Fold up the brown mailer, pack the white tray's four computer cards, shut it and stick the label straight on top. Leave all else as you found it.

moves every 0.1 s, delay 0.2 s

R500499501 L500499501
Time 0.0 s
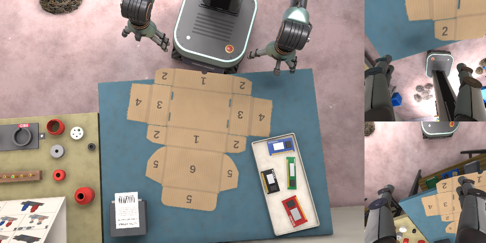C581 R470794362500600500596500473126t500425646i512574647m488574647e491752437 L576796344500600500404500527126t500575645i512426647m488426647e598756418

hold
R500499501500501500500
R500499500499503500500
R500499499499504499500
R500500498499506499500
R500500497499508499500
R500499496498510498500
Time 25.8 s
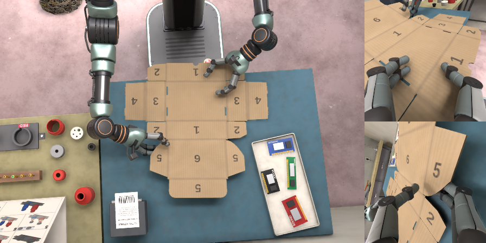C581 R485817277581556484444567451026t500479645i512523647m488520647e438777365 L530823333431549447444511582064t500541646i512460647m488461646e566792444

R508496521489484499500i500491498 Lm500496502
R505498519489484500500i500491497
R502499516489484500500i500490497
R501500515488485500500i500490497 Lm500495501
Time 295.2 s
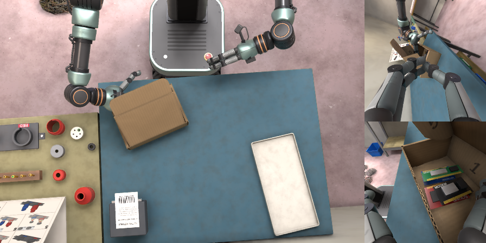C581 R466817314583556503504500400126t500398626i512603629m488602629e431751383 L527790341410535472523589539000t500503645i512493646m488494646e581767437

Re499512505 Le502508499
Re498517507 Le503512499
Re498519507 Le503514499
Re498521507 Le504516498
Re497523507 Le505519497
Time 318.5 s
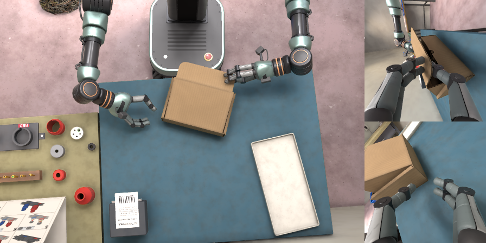C581 R471815300579557477445550433032t500474645i512523646m488523646e431782393 L541796330407534486535594495009t500515646i512489646m488489646e596786417

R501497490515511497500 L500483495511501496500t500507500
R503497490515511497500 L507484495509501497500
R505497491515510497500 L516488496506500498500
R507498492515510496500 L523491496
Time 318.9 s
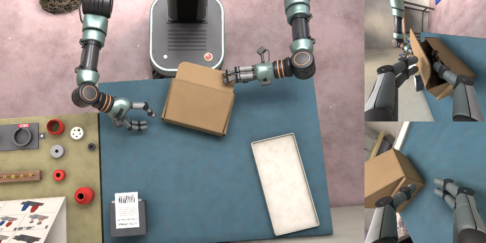C581 R471814295578558477439565455036t500473646i512526647m488526647e432780388 L541790327409540493539592509033t500526646i512476646m488476646e596785409

R508498492516510496500 L528493497
R508499492516509496500 L530494497
R508499492516509496500 L524495497
R508499492516509496500 L512497498
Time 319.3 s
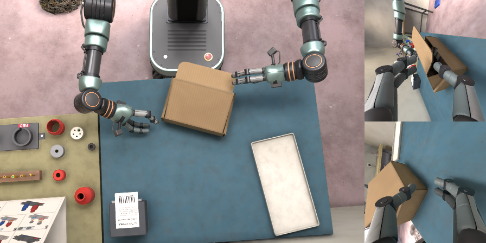C581 R474814291578559480438576479036t500473646i512526647m488526647e435777383 L552787326409541494540591511034t500526646i512475646m488475646e604780407

R506499493513507497500
R503499497507504498500
hold
hold
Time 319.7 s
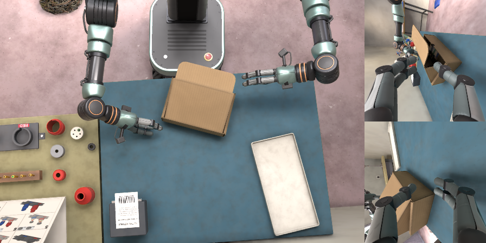C581 R477814288579559483440580499036t500473646i512526647m488526647e437774378 L555787325409541494540591511034t500526646i512475646m488475646e606778407

hold
R515500498 L498499501504499499500t500508500i500492500m500492500
R531501495 L497498501509498498500t500516500i500484500m500484500
R541501494 L497497501511497497500t500523500i500477500m500477500
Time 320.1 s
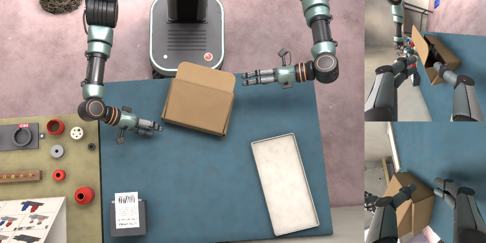C581 R479814288579559482440580499036t500473646i512526647m488526647e438774378 L555787325409541494540591513037t500527646i512474646m488474646e606779406

R540502495 L498497501511497497500t500526500i500474500m500474500
R539502495 L497497501511497497500t500528500i500474500m500473500
R538501495 L496497501511497497500i500479500m500479500
R538501495 L496498500511496497500
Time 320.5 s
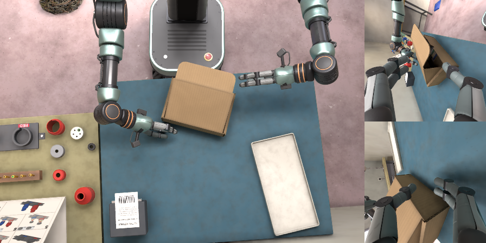C581 R494815286579559483440580499036t500473646i512526647m488526647e448772375 L554786325411545497542586527086t500553646i512449647m488449647e604779404

R537501496 L497498500511497497500t500505499
R532500498 L497498500511497497500
R524500501499500501500 L496497501511497497500
R516499504 L495497502511497497500
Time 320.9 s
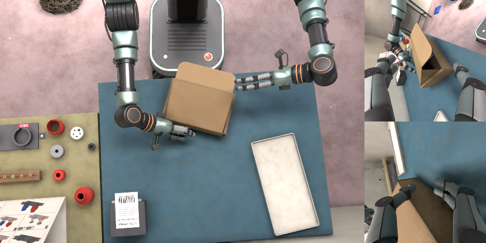C581 R509816284579559483440580499036t500473646i512526647m488526647e457768372 L553785325413549501544579542119t500568646i512432647m488432647e602779401

R511499506 L495497501511497497500
L494498501511497497500
L493498501511496497500
R499499501 L491498502511496497500
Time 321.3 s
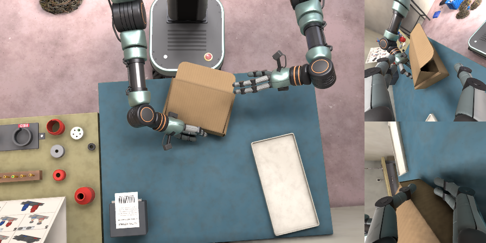C581 R516816285579559482440580499036t500473646i512526647m488526647e460769374 L551785325415552505545568558120t500569645i512432647m488432647e599779398

L489497502511497497500
L484498504510498498500
L480499504508498498500
L478499506
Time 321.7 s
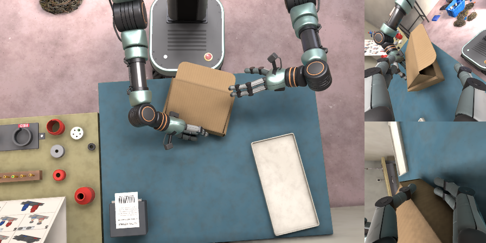C581 R516816285579559482440580499036t500473646i512526647m488526647e460769373 L548785325416554509544557569120t500569645i512432647m488432647e594780395

L477499506
L477500506500500500500
L477500506
L477500506
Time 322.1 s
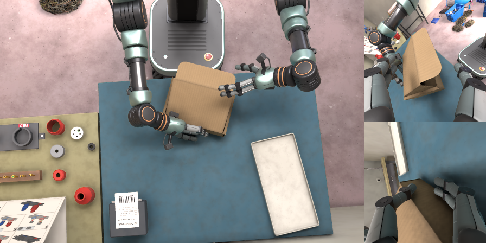C581 R516816285579559482440580499036t500473646i512526647m488526647e460769373 L539785327417554511544553572120t500569645i512432647m488432647e586782395

L479500506
L486500504
hold
hold
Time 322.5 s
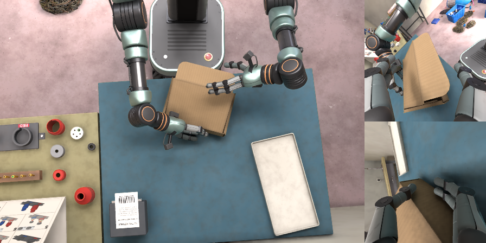C581 R516816285579559482440580499036t500473646i512526647m488526647e460769373 L530785329417554511544553573120t500569645i512432647m488432647e579785396

hold
L499500495
L497500489500499500500
L496501487
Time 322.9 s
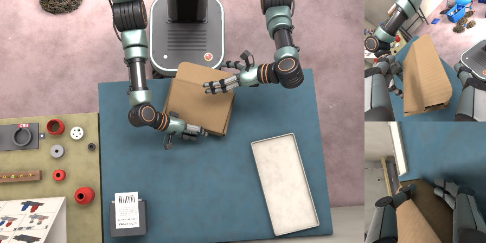C581 R516816285579559482440580499036t500473646i512526647m488526647e460769373 L529785328417554511544553573120t500569645i512432647m488432647e578784395

L497503489
L497506491
L497507491
L497509490
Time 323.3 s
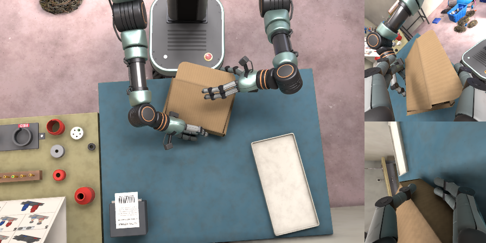C581 R516816284579559482440580499036t500473646i512526647m488526647e460769373 L528787323417554510543553573120t500570645i512432647m488432647e576783392

L496510489
L496510488t500498501
L496510487
L495510486
